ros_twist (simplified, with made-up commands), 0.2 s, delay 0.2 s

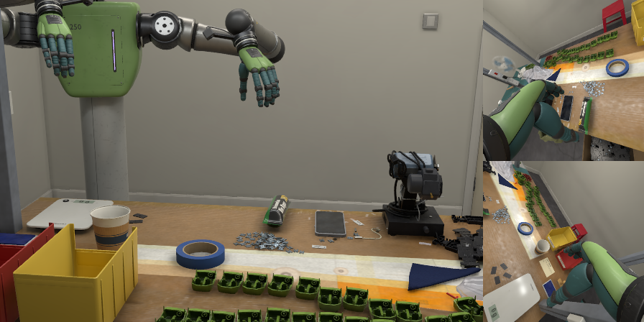R 527 -7 414, 0 0 -100, 93 37 0, 96, tips 15 -12 123, 21 106 124, 4 106 125, -13 107 122, -28 104 102. L 479 468 329, -1 1 -100, -92 -39 1, 90, tips 15 6 124, 21 -99 125, 4 -100 125, -13 -100 122, -28 -100 105. Camera 1975 300 562, -96 9 -26, 9 100 0

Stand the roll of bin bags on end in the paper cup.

right_twist: {linear: {x: -0.103, y: -0.102, z: 0.101}, angular: {x: 0.00, y: 0.00, z: 0.00}}
right_gripper: {position: 0.096}
right_thumb: {thumb_x: 0.000, thumb_y: 0.000, thumb_z: 0.000}
right_index: {index_x: 0.000, index_y: 0.000, index_z: 0.000}
right_middle: {middle_x: 0.000, middle_y: 0.000, middle_z: 0.000}
right_ring: {ring_x: 0.000, ring_y: 0.000, ring_z: 0.000}
right_little: {little_x: 0.000, little_y: 0.000, little_z: 0.000}
left_twist: {linear: {x: 0.152, y: 0.045, z: -0.153}, angular: {x: 0.21, y: 0.25, z: 0.59}}
left_gripper: {position: 0.068}
left_thumb: {thumb_x: 0.000, thumb_y: -0.093, thumb_z: 0.012}
left_index: {index_x: 0.000, index_y: 0.043, index_z: 0.009}
left_middle: {middle_x: 0.000, middle_y: 0.035, middle_z: 0.000}
left_ring: {ring_x: 0.000, ring_y: 0.019, ring_z: 0.000}
left_little: {little_x: 0.004, little_y: 0.032, little_z: 0.012}
